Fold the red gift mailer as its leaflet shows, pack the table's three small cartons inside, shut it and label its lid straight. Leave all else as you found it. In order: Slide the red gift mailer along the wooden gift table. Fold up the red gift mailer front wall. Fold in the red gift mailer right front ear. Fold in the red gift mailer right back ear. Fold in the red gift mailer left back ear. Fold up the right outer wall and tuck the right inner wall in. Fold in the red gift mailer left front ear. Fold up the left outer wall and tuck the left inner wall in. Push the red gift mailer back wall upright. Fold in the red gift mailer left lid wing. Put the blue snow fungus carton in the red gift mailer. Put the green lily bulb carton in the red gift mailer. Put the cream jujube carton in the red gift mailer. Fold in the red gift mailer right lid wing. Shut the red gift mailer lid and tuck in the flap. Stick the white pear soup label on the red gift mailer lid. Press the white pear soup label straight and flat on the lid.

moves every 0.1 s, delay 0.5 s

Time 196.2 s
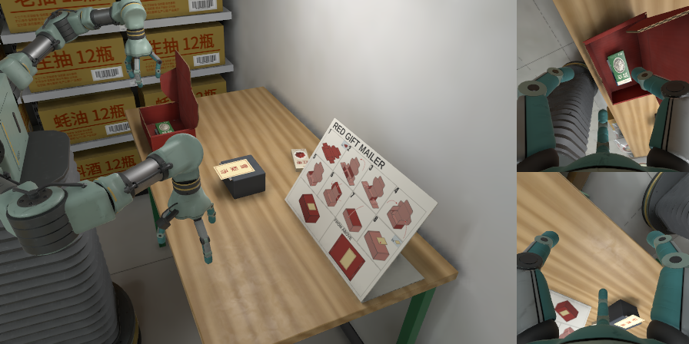C536 R466675430501600499446501584136t500424647i566538647m435538647e413616378 L393651614500600500585500553093t500554646i547472646m453473647e326609622

B519500586
B519500586
B519500587
B519500586
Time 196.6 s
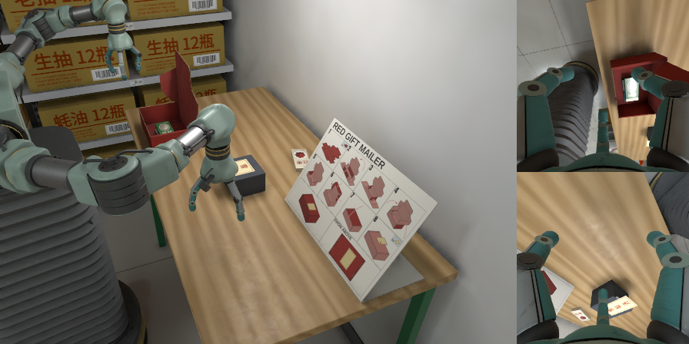C536 R479675464501600499430501571136t500424647i566538647m435538647e437616401 L370652630500600500572500569093t500554646i547472646m453473647e304609624

B519500585
B518500582
B517500578
B517500573
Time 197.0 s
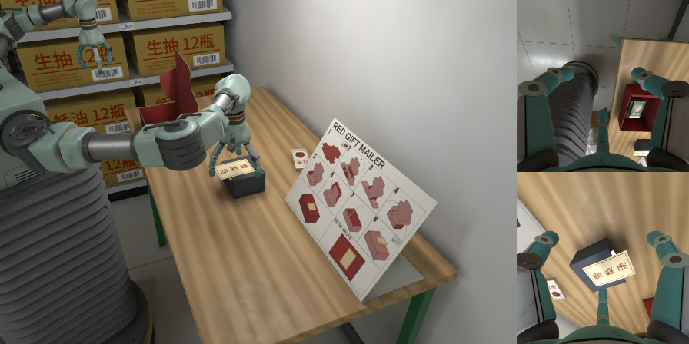C536 R486675508501600499415501552136t500424647i566538647m435538647e460616436 L339652642500600500553500585093t500554646i547472646m453473647e277609620

B516500568
B514500562
B512500555
B510500548
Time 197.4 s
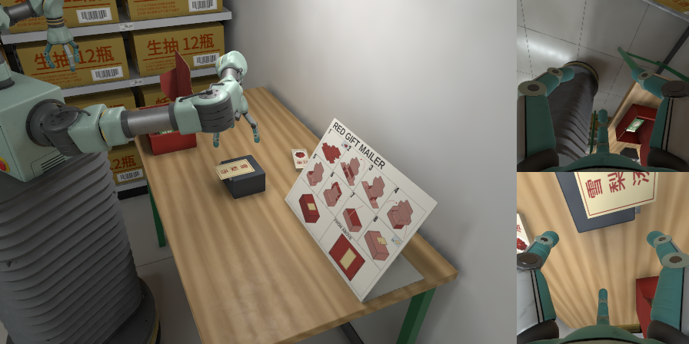C536 R481675551501600500405501530136t500424647i566538647m435538647e474616476 L307652646500600500531500595093t500554646i547472646m453473647e252609610

B509499540
B507499531
B505500522
B503500513
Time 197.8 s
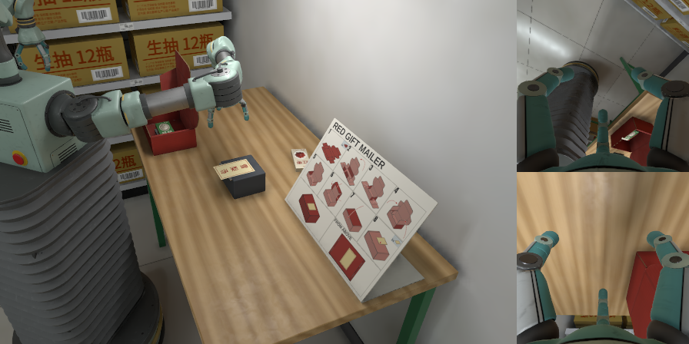C536 R470675584502600500401502511136t500424647i566538647m435538647e477616510 L282652644500600500512500599093t500554646i547472646m453473647e233609597

hold
hold
hold
hold
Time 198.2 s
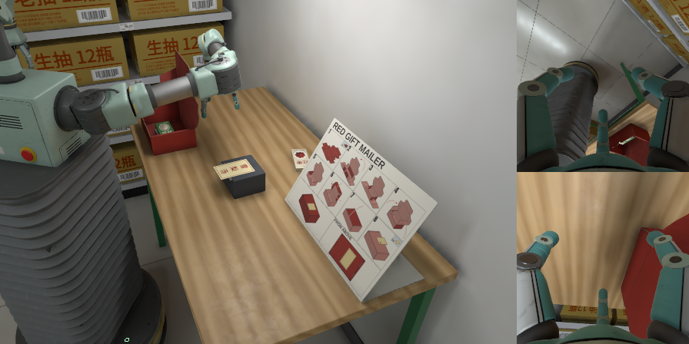C536 R462675601502600500400502501136t500424647i566538647m435538647e477616530 L267652641500600500502500600093t500554646i547472646m453473647e224609588

hold
hold
R514500490t500502500i499499500m502498500
R529502481500499500500t500507501i493496502m507495502
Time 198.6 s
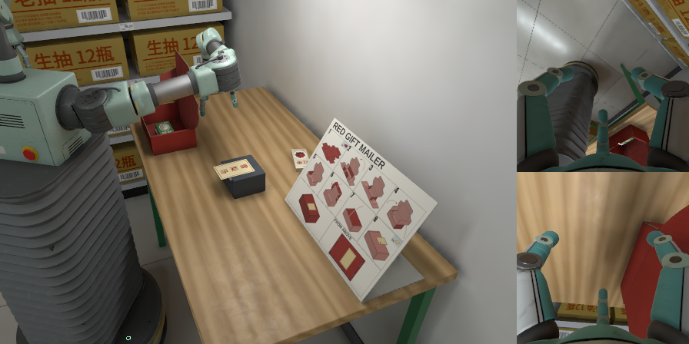C536 R460675604502600500400502499136t500424647i566538647m435538647e476616534 L266652640500600500500500600093t500554646i547472646m453473647e222609586

R545503472t500503501i498499501m502498501
R552503467t500508501i490494502m510494502
R555502465500499500500t500500499i500500499m500500499
R556501465t500502500i496498500m504498500
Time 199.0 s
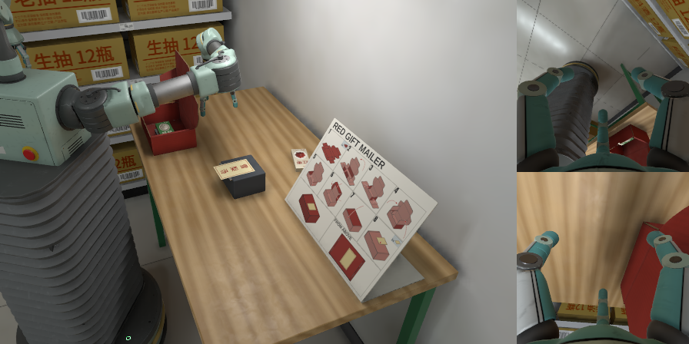C536 R460675604502600500400502499136t500424647i566538647m435538647e476616534 L266652640500600500500500600093t500554646i547472646m453473647e222609586

R556501465500499500500t500512501i484491501m516491501
R556501465500499500500t500501500i501501499m499501499
R556501465500499500500t500505500i495497500m506497500
R557501465500499500500t500496499i506504498m493504498
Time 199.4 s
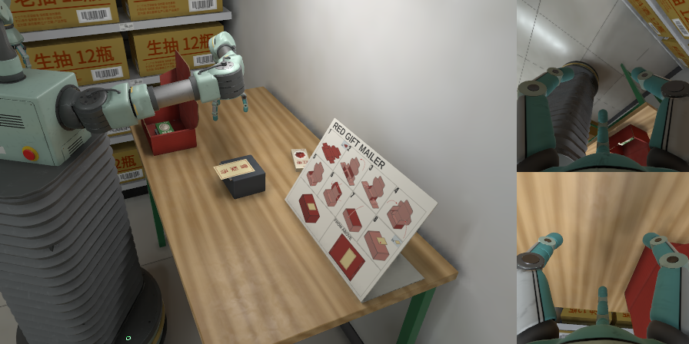C536 R471676597501600500400501498125t500429648i562535648m439535648e479618526 L266652640500600500500500600093t500554646i547472646m453473647e222609586

R556501465500499500500t500500499i499499499m501499499
R556501465500499500500t500500499i502501499m497502499
R556502464i501500499m499501499
R556504465499498499500t500503499i499499499m500500499
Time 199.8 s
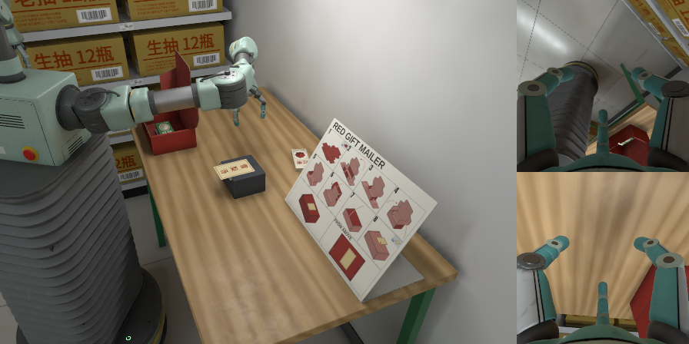C536 R492677585501600500400501497107t500436648i553531649m448530648e482620516 L266652640500600500500500600093t500554646i547472646m453473647e222609586

R555507465t500505500i496498500m505497500
R553510466500498500500t500504500i498499500m502499500
R547517470500498500500t500504500i495497500m506497500
R538522475500498500500t500514500i482490499m518490499
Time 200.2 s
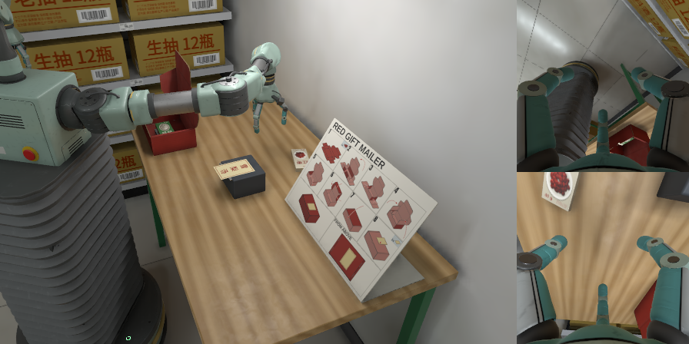C536 R510677574500600501400500496111t500435647i555531647m446531647e482622509 L266652640500600500500500600093t500554646i547472646m453473647e222609587

R524518484t500499500i498499500m502498500
R512510491500499499500t500509500i488493499m512493499
Rt500494500i508505500m491505500
hold
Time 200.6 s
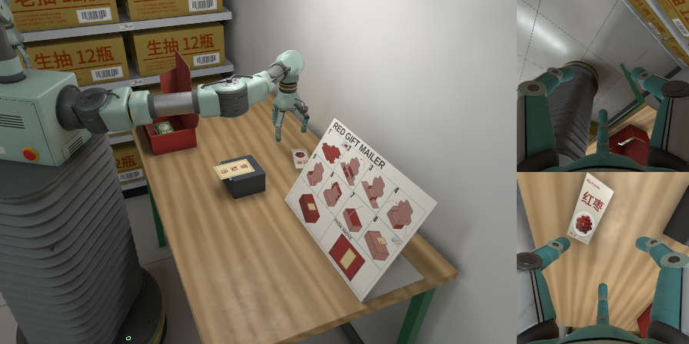C536 R528680564500600500400500494104t500440647i552530647m448530647e483623509 L266652640500600500500500600093t500554646i547472646m453473647e222609587

hold
hold
hold
hold
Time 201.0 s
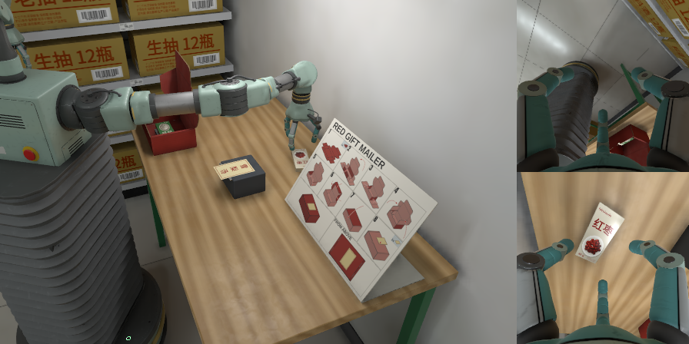C536 R536686559499600500400499492088t500445647i544525647m457525647e482625513 L266652640500600500500500600093t500554646i547472646m453473647e222609587

R498498500
hold
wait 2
R498511499
R498523498
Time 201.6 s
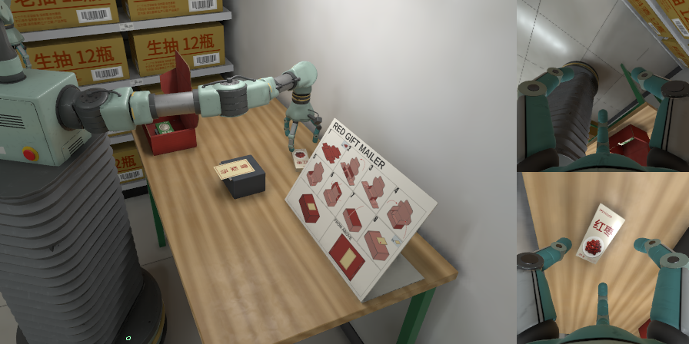C536 R536686559500600500400500492100t500442647i550529647m450529647e482625513 L266652640500600500500500600093t500554646i547472646m453473647e222609587

R498535497500501500500
R499537496t500501500i500499500m501500500
R499534497
R499528498t500502500m501499500
R499523499t500501500i499500500
R499519499t500504500i497499500m504498500
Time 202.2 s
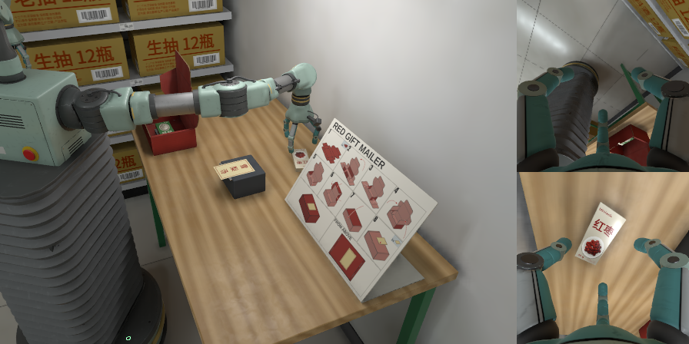C536 R536688559500600500400500492100t500442647i550529647m450529646e482626513 L266652640500600500500500600093t500554646i547472646m453473647e222609587

R499512499i496498500m504498500
R500506500i496498500m505497500
Rt500502500i496498500m505497500
Ri495498500
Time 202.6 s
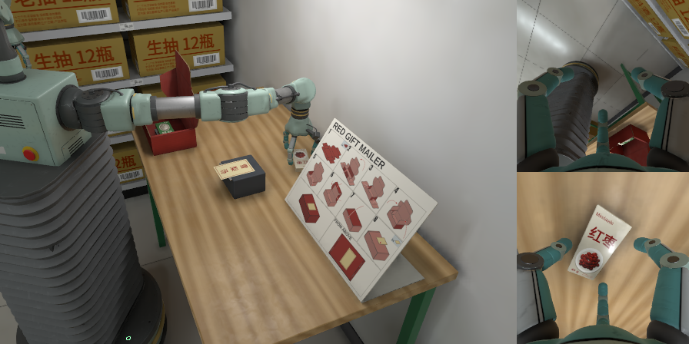C536 R536701558500600500400500493099t500443647i550529647m450529646e482631513 L266652640500600500500500600093t500554646i547472646m453473647e222609587

R501500499t500502500
Rt500503500i495497500m503498500
Rt500504500i495497500
Rt500504500m504497500
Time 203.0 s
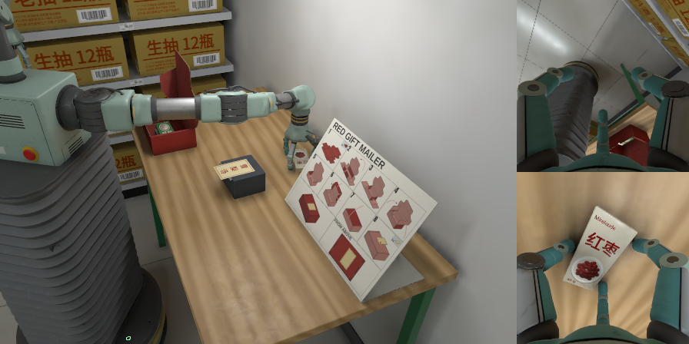C536 R536706558500600500400500493093t500446647i549528646m453527646e482633514 L266652640500600500500500600093t500554646i547472646m453473647e222609587

Rt500505500i495497501
Rt500505500m504497501
Rt500505500m504497501
Rt500501500i496497500m504498500
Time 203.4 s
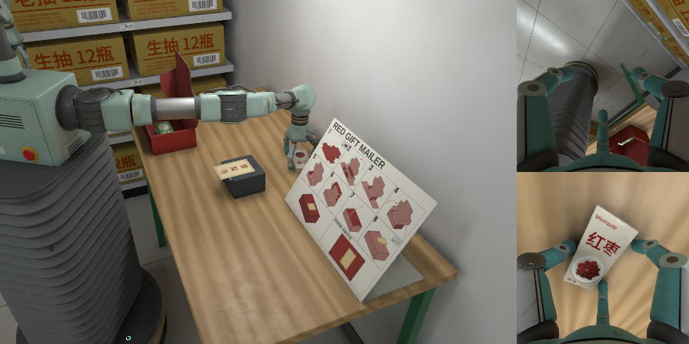C536 R536706558500600500400500493088t500448647i547527646m456526646e482633515 L266652640500600500500500600093t500554646i547472646m453473647e222609587

R500501499t500499500m501500500
Ri496497500
Ri496497500
Ri496497500
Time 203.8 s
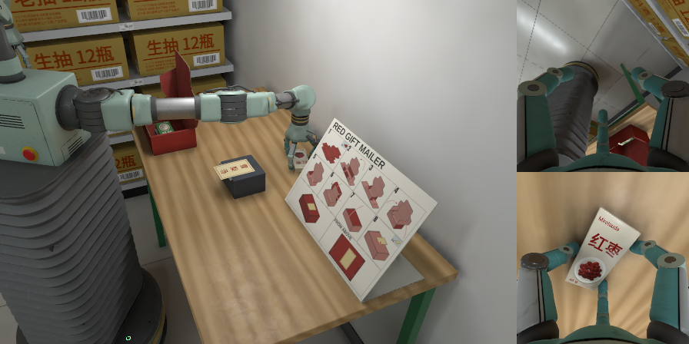C536 R536705558500600500400500493081t500454647i544526647m459524647e482633515 L266652640500600500500500600093t500554646i547472646m453473647e222609587

hold
Ri499500500
Rt500504500i495497500m505497500
Rt500508499i491495499m510494499
Rt500510498i487493498m513492498
hold
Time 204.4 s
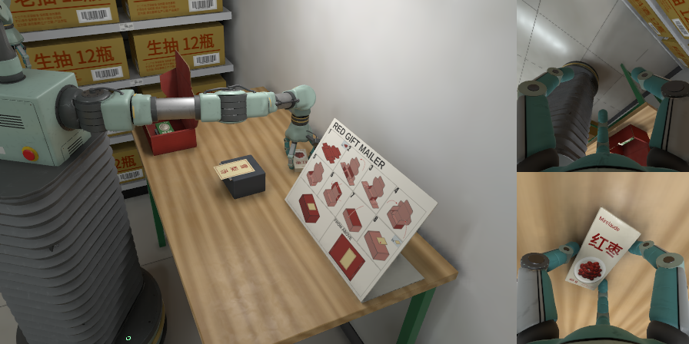C536 R536706558500600500400500493079t500453647i542524646m459524647e482633515 L266652640500600500500500600093t500554646i547472646m453473647e222609587

Rt500511498i490493499m512492498
Rt500511498
Ri492493499m511491498
hold
hold
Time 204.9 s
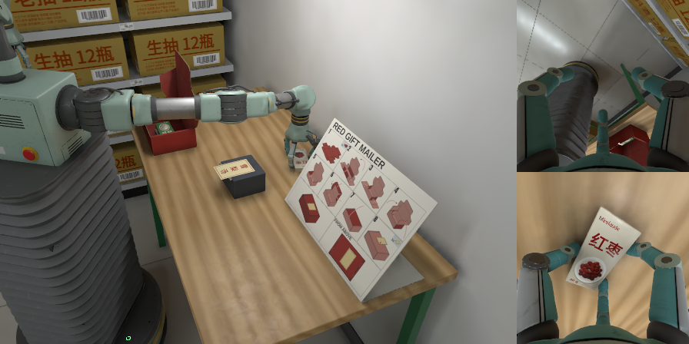C536 R536706559500600500400500493072t500456647i537522646m462523646e482633515 L266652640500600500500500600093t500554646i547472646m453473647e222609587

hold
R500497498
R500491498
R500481498
R500469499i494493499m509490498e500485499 Le502500502
R499459499
R498453499
R498459499
R498472499
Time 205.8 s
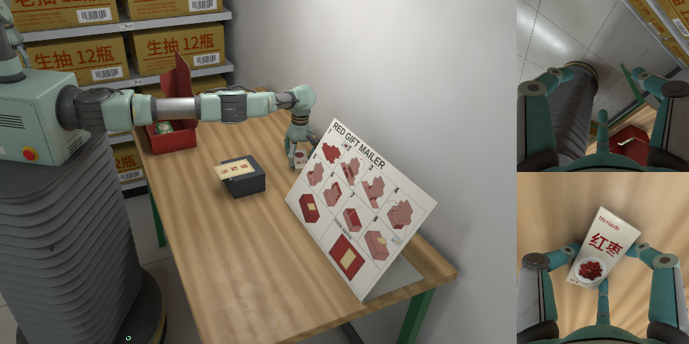C536 R537705558500600500400500493070t500456646i536522646m463522646e482633515 L266652640500600500500500600093t500554646i547472646m453473647e222609587

hold
hold
hold
Ri495493499m508489498
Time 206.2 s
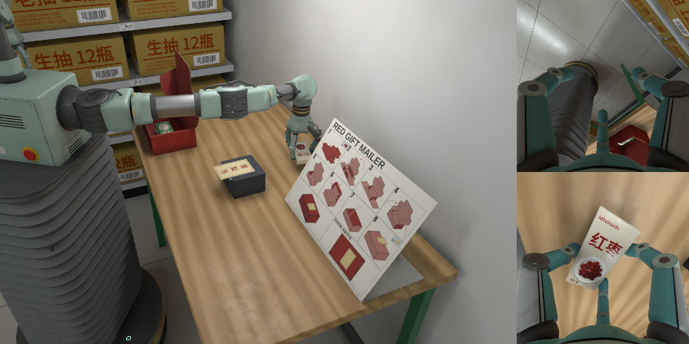C536 R537695558500600500400500493070t500456646i536521646m463522646e482628513 L266652640500600500500500600093t500554646i547472646m453473647e222609586

R496497501
R485493510
R471488521
R458482531
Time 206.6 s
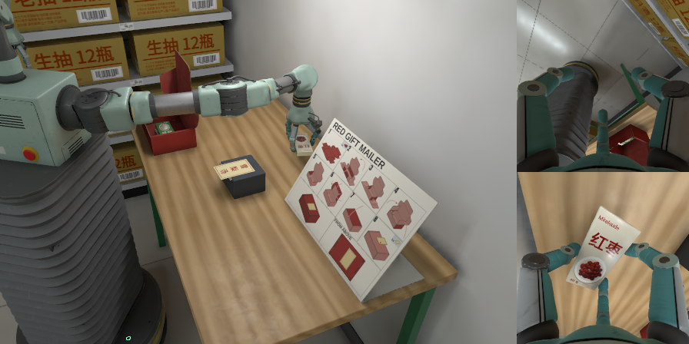C536 R537689558500600500400500493070t500456646i536521646m463522646e482626513 L266652640500600500500500600093t500554646i547472646m453473647e222609587

R451480537
R447478539
R446478541
R445478541
R445478541
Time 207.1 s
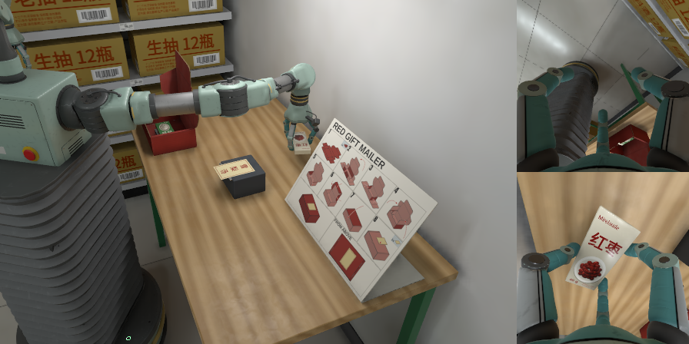C536 R534688561500600500400500493070t500455646i536521646m463521646e482625512 L266652640500600500500500600093t500554646i547472646m453473647e222609587

R446478540i496493499m507490498
R449479538
R463485527
hold
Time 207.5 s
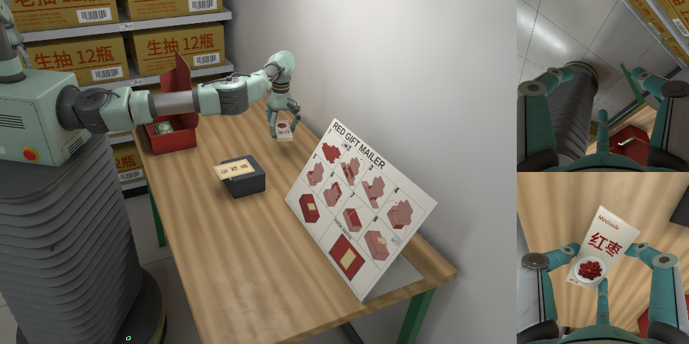C536 R520682571500600500400500493070t500455646i536521646m463521646e482623512 L266652640500600500500500600093t500554646i547472646m453473647e222609587

R492496504
hold
hold
hold
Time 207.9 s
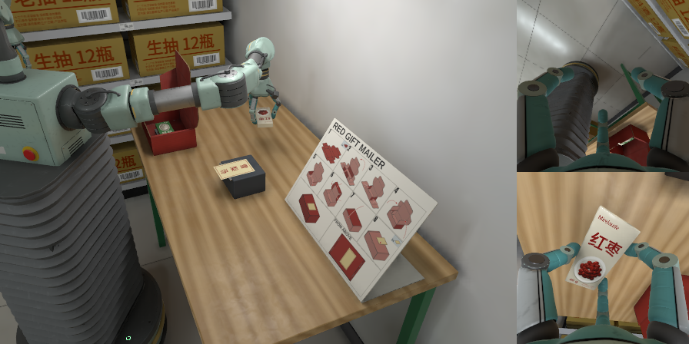C536 R501675586500600500400500493070t500455646i537521646m463521646e481620518 L266652640500600500500500600093t500554646i547472646m453473647e222609587

Ri497492499 B500501498
B501504491
B503509481
B505515470
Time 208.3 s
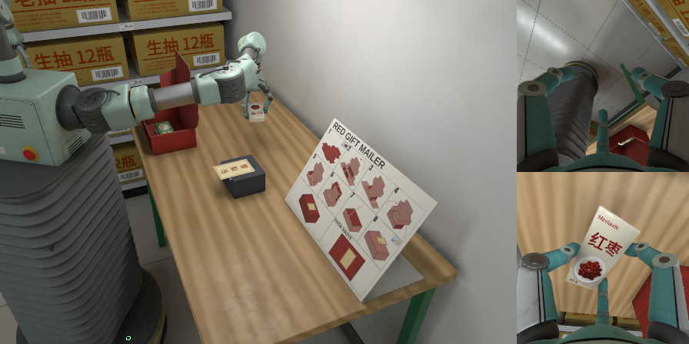C536 R496674590500600500400500493070t500455646i537521646m463521646e480619521 L266652640500600500500500600093t500554646i547472646m453473647e222609586

B506520460
B507524450
B509527442
B511530435
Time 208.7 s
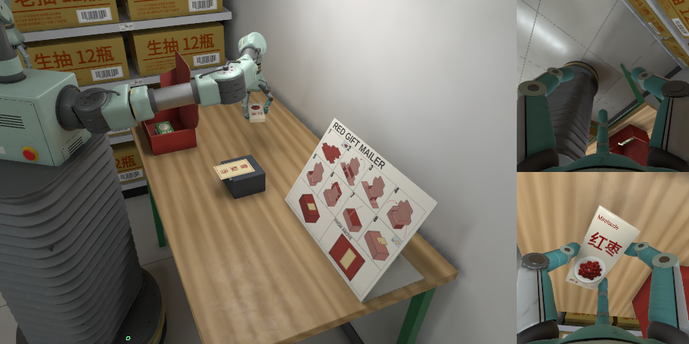C536 R496674589500600500400500493070t500455646i537520646m463521646e480619520 L266652640500600500501500600093t500554646i547472646m453473647e222609588

B512533429
B513536423
B513538419
B514539416
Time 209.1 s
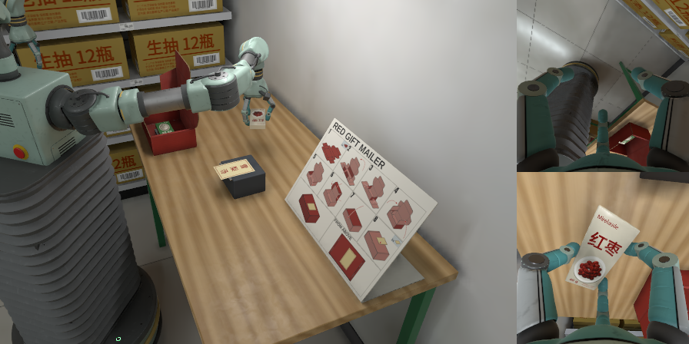C536 R498674575500600500400500505071t500455646i537520646m463521646e474619508 L275652652500600500512500599093t500554646i547472646m453473647e225609603

B514540415
B514540415
B514539417
B514537420
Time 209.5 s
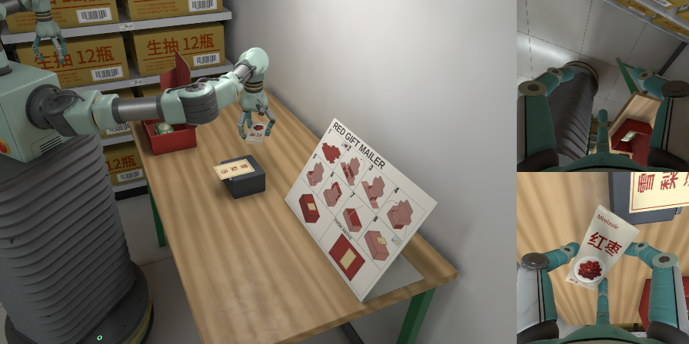C536 R497674549500600500403500524071t500455646i537520646m463521646e461619488 L294651668500600500531500595093t500554646i547472646m453473647e236609631

B513535424
B511533429
B510530435
B509527443
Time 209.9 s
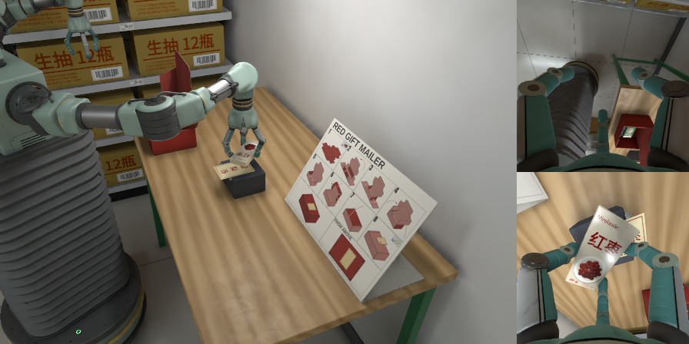C536 R489674519500600500412500547070t500455646i537520646m463521646e439619468 L320652683500600500553500585093t500554646i547472646m453473647e255609661

B507523452
B505518462
B504513472
B503509482
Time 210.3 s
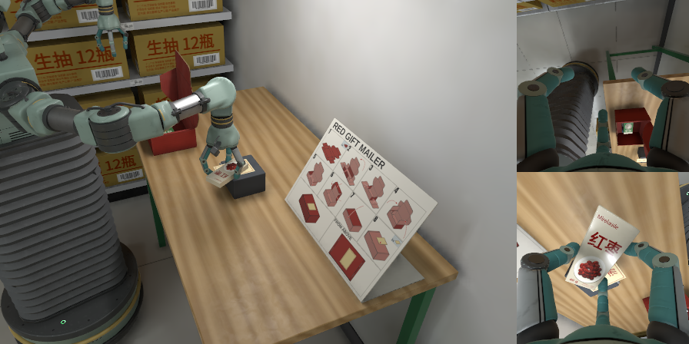C536 R476674494500600500424500565070t500455646i537520646m463521646e416619455 L347652691500600500571500571093t500554646i547472646m453473647e279609684

hold
hold
hold
hold
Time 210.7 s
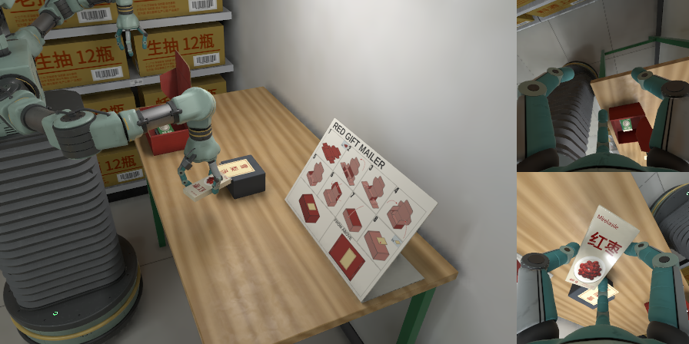C536 R464673479500600500434500576070t500455646i537520646m463521646e399619450 L365652693500600500580500560093t500554646i547472646m453473647e296609695

hold
hold
R491499518500495500500 L498503494499505500500t500502500i502499500m499499500
R484499535500490500500 L498506487499511500500t500504500i503498500m497498500
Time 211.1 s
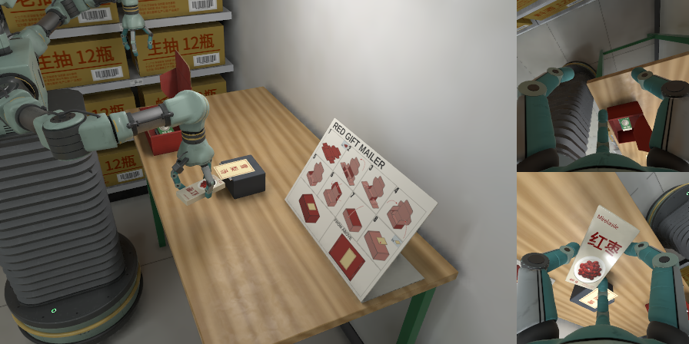C536 R461674476500600500437500578070t500455646i537520646m463521646e395619449 L369652693500600500582500557093t500554646i547472646m453473647e301609698

R477499552500486500500 L497509481499515501500
R473499560500484500500 L497510479499517501500t500504500i503498500m497498500
R471499565500484500500 L497510479498517501500m498499500
R470499566500484500500 L497510478498518501500t500503500i503499500m497498500
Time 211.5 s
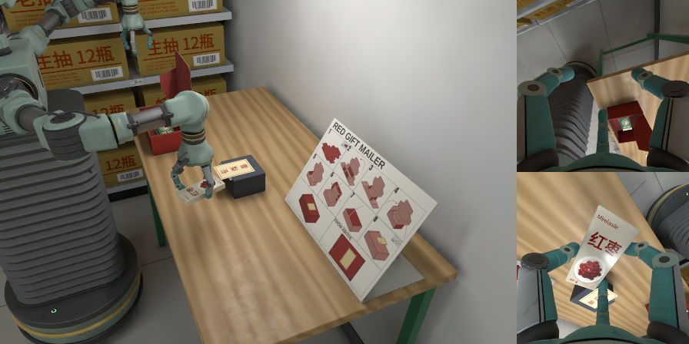C536 R461674476500600500437500578070t500455646i537520646m463521646e396619449 L369652693500600500582500557093t500554646i547472646m453473647e300609698

R470498566500485500500 L497510478498518501500
R471497566501485500500 L498510478498518501500t500502500i503499500m497498500
R471497566501485500500 L498511478498517501500t500502500
R471498566501485500500e522493534 L498511478498517501500t500503500i503498500m497499500
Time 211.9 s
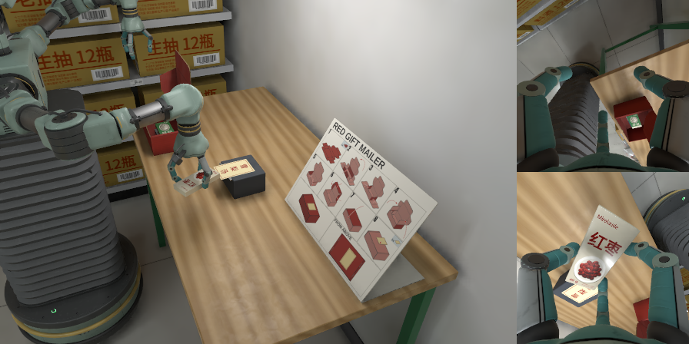C536 R456674489500600500428500569071t500455646i537520646m463521646e396619450 L369654688499600499589501546100t500558647i550471646m450471647e301610698

R471497566500485500500 L497510478498517500500t500503500m498499500
R470497565500485500500 L497510478498518500500t500503500i503498500m497499500
R470497565500485500500 L497510478498518501500t500503500m497498500
R470498565500485500500 L498510478498518501500t500503500i503498500
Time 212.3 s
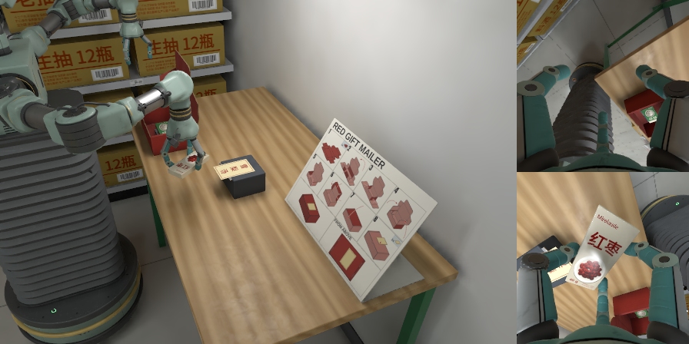C536 R447674510500600500417501556071t500455646i537520646m463521646e401618456 L369658681498600498596503528106t500561647i553470647m447469647e302611698

R471498565500485501500 L498510478499517501500t500503500m497498500
R471498566501485501500 L498510478498517501500t500503500i503498500
R471499566501484500500 L497510478498517501500m497498500
R471499566501483500500 L498510478498517501500t500503500i503498500m497498500
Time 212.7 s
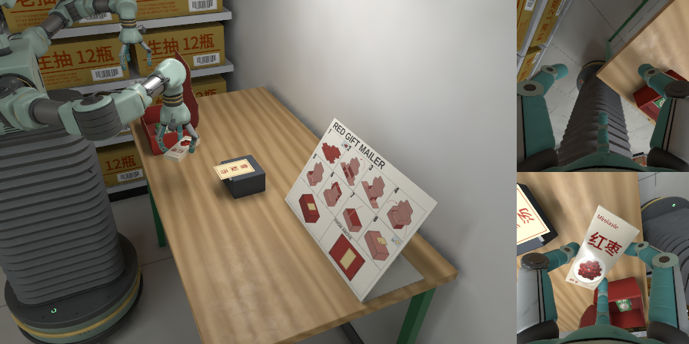C536 R438674531500600500409501541071t500455646i537520646m463521646e408615467 L368661674496600496599504509112t500564647i555468647m445468647e304612698

R471500565500483500500 L498510477498518500500
R471500565500482500500 L498510477498517500500t500503500i503498500m497499500
R471503564500481500500 L498510477498518501500m498499500
R471505564501479500500 L498510477499517501500t500503500i503498500m497498500
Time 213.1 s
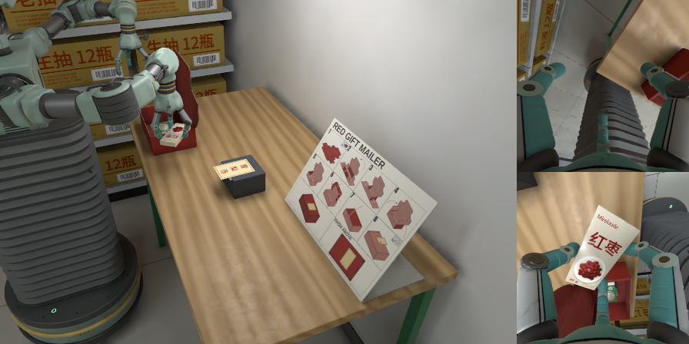C536 R429673552500600499403500526071t500455646i537520646m463521646e415614483 L368665668494600496599505490119t500568647i558466647m442466647e307613698

R473508559501477500500 L498510477499518501500
R476510553501475500500 L498510477499517501500t500503500i503499500m497498500
R481513540501475500500 L497510477498517501500i502499500
R487515528501476500500 L498509478498516501500t500502500
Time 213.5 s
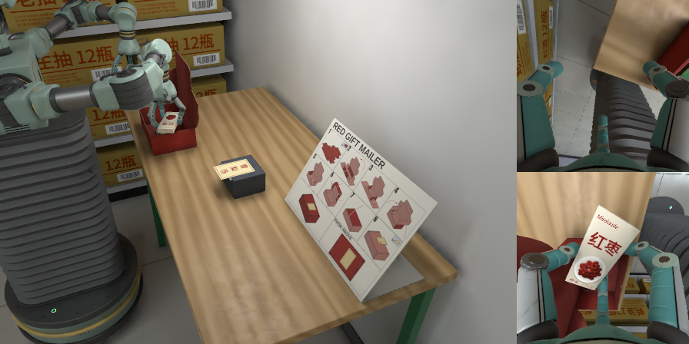C536 R421674570500600499400500509071t500455646i537520646m463521646e419613503 L367668662493600495596506473125t500571647i561465647m439465647e310615697

R492512515501483500500 L498506483499512500500
R496507506500490500500 L499503489499507500500
L499500495
hold
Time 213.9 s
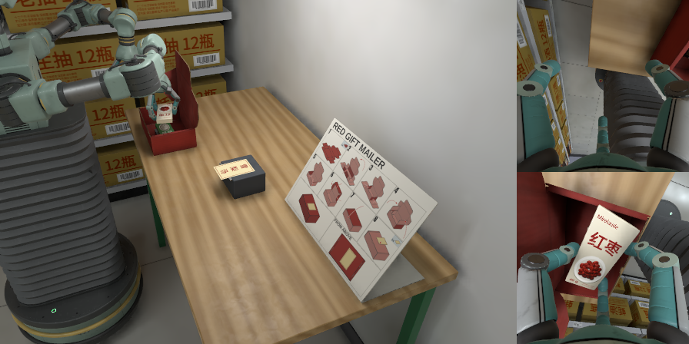C536 R412676590500600499401500486071t500455646i537520646m463521646e418614523 L367672655491599495589506455133t500574647i564463647m436463647e314616696

hold
hold
R500498499
hold
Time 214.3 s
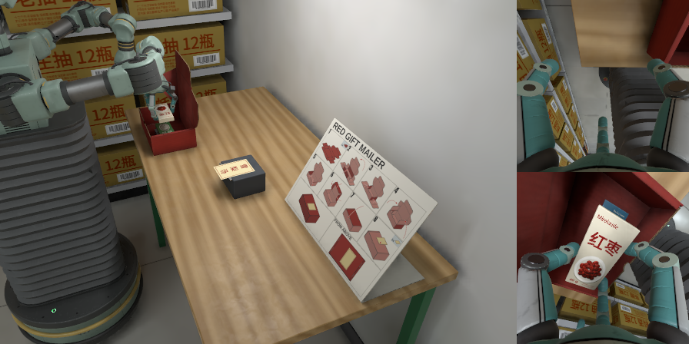C536 R408681600500600500407500462071t500455646i537520646m463521646e417616530 L367675648489599495580506440137t500576647i566462647m434462647e318617695

L500498498
L500498497
hold
hold
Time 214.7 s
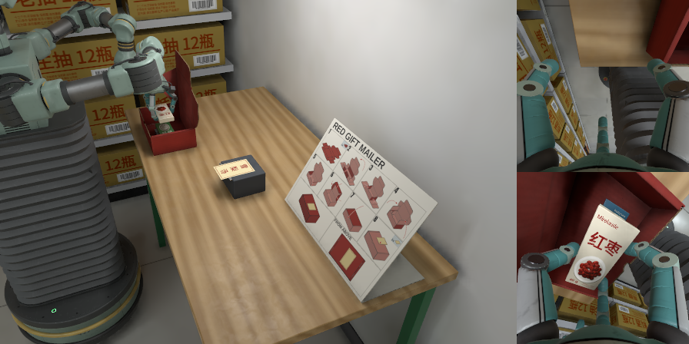C536 R408681600500600499408500461071t500455646i537520646m463521646e417616531 L366675648489599495580506440137t500576647i566462647m434462647e318617695

hold
hold
R499510498
R499521498t500511499i496494499m508490498
R499532497
